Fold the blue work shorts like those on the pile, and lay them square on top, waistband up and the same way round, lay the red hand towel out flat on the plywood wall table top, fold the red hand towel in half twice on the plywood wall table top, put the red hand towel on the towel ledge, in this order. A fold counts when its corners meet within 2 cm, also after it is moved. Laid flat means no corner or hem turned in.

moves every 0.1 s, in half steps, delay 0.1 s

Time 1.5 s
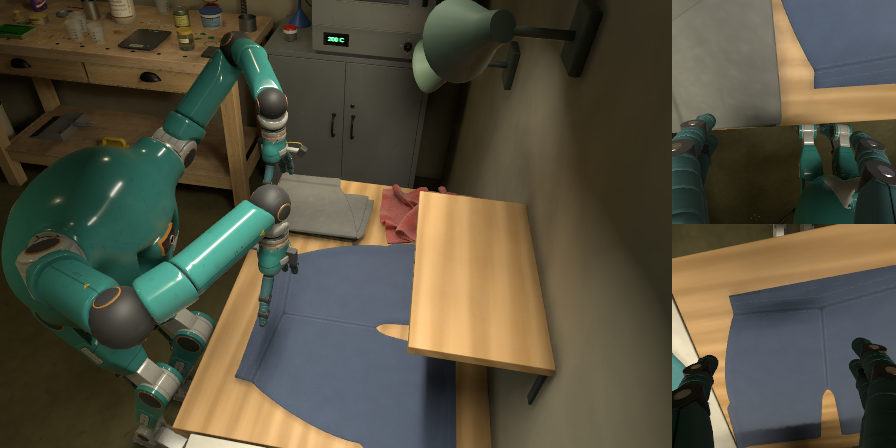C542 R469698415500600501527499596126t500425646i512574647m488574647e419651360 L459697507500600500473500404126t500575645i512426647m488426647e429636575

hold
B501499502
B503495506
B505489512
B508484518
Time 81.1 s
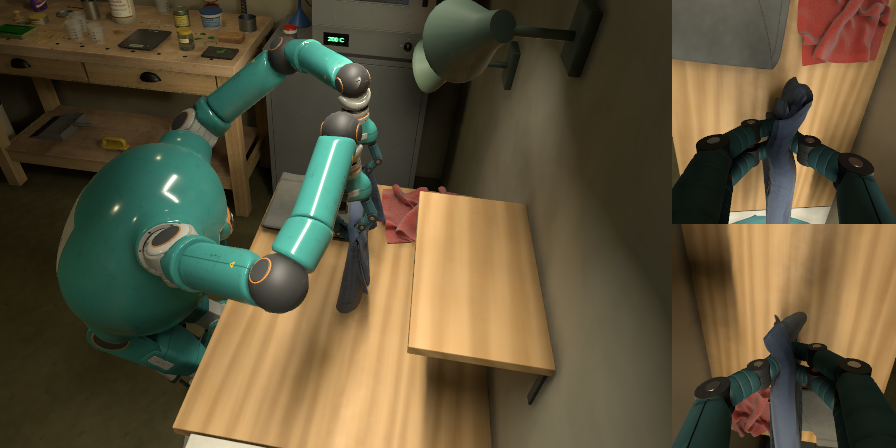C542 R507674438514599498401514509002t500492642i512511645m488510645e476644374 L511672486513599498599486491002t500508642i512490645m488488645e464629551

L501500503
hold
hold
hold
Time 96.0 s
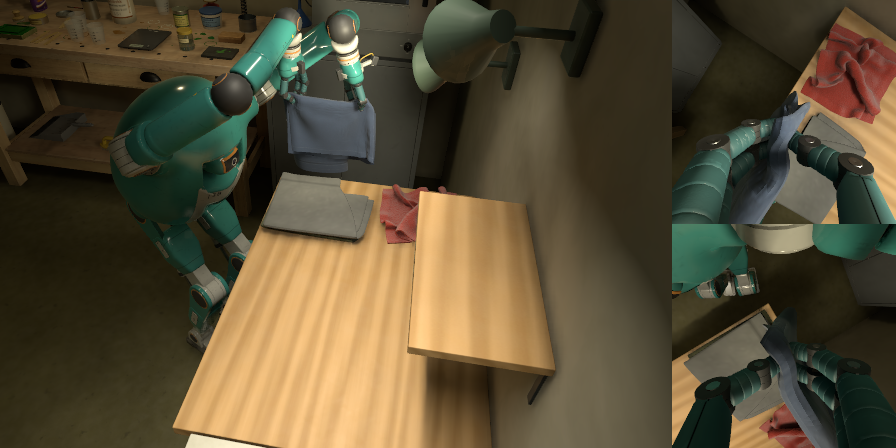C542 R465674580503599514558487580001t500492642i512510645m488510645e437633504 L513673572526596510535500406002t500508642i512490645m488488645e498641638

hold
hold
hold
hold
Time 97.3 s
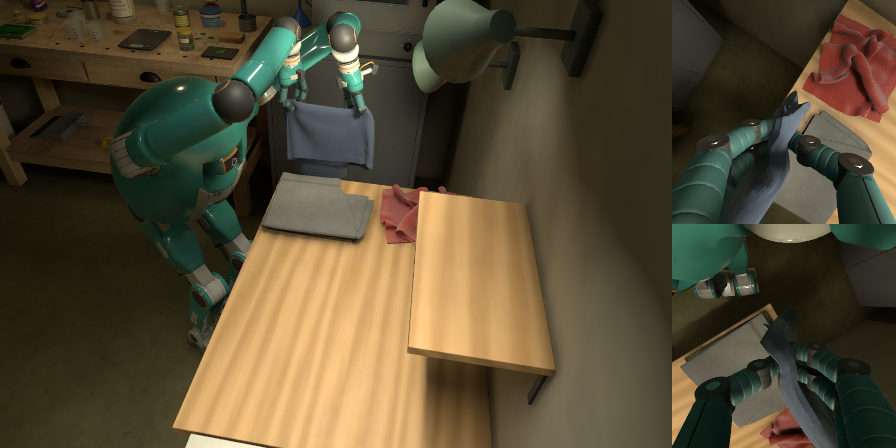C542 R465681578503599516558486580001t500492642i512510645m488510645e439636499 L513679569523597512535503406002t500508642i512490645m488488645e500642636

R496530485502498501500 L498530486505498503500
R496530485504498502500 L499532484505500503500
R496532485504498500500 L500532482503502504500t500479488
R495532482e500512471 L500530482503502504500
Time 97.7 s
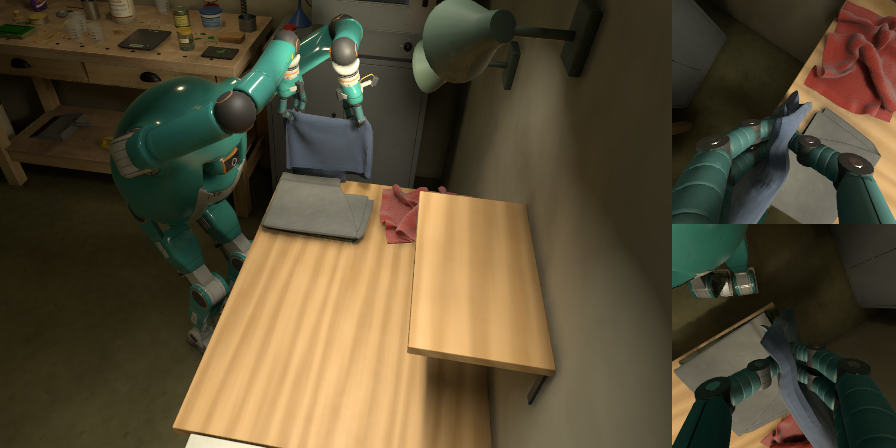C542 R464686575503598518558484580001t500492642i512510645m488510645e440639495 L512685567521597515535506407002t500508642i512490645m488488645e501642633

R495530482503498499500e499510473 L498530481505502504500
R496528480503496499500 L496528480505502504500
R495528478 L499528479503502504500m500520491
R495528478503498499500 L497528479503504504500
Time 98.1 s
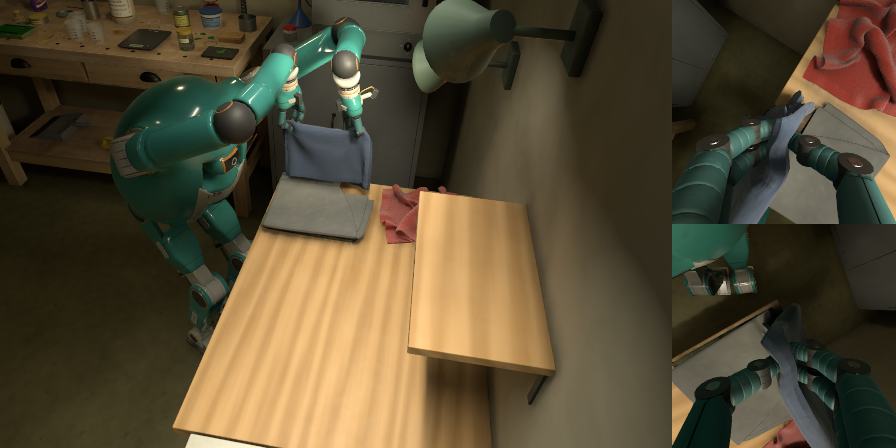C542 R463694570503598520556482581001t500492642i512510645m488510645e440643488 L511692562518597517534510406002t500508642i512490645m488488645e504643627

R495526478503496499500 L497526479505504504500
R493526477503496499500 L498524477
R494524475503498499500 L497524474504502502500
R494524475503498499500 L497524474505502503500e505496467
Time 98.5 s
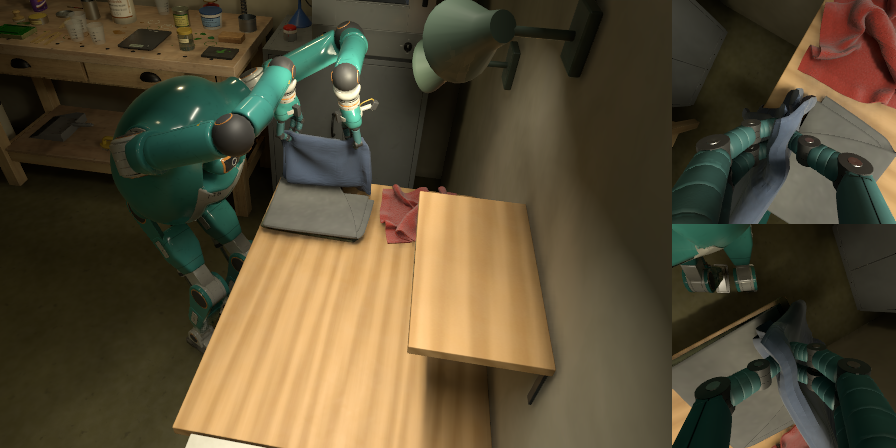C542 R462699565504597522554479582001t500492642i512510645m488510645e440647481 L511698557516597520531514406002t500508642i512490645m488488645e506644621

R495522473503496499500 L497522474505502503500
R495522473503496499500 L497520474503502504500
R495522473503496499500 L495520473503504504500t500479488
R494522471504496500500e488514465 L495520473504504502500
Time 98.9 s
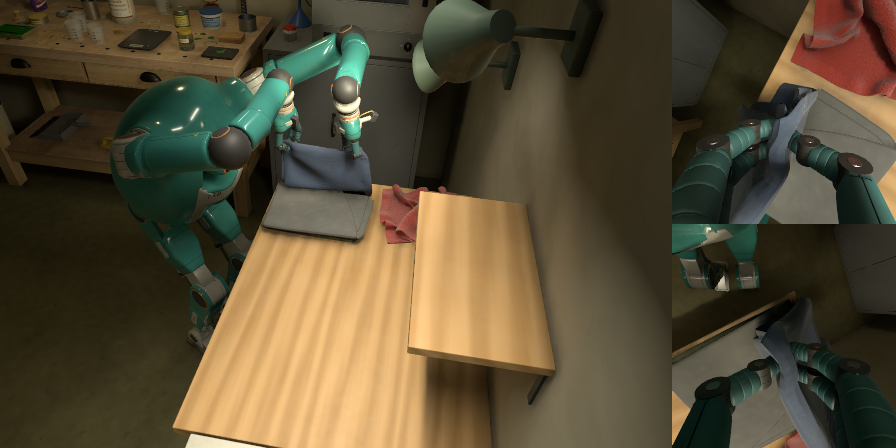C542 R462704560504597524552477583001t500492642i512510645m488510645e439651476 L510702552515596522529517406002t500508642i512490645m488488645e507644615

R494518471 L496518471504502502500i500519491
R495514473503498499500 L497516474504502502500
R495514478 L497514479
R497510483 L497510483502502501500
